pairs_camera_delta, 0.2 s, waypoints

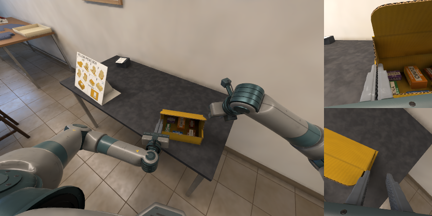R 258 37 609, 8 25 97, 99 -11 -5, 39. L -6 80 741, 17 -55 82, 99 9 -14, 2. Base. Head 15 46. Camera 706, 0 -69 -72

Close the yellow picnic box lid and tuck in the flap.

R: position x=-26 y=-27 z=-23 rotation rx=-14.6 ry=-10.5 rz=-21.8 grip=+6 | L: position x=+0 y=+0 z=+0 rotation rx=+0.1 ry=+0.0 rz=-0.1 grip=-2 | base forward=+0 left=+0 turn_left=+0.0 | head pan=-0.1 tilt=+0.0
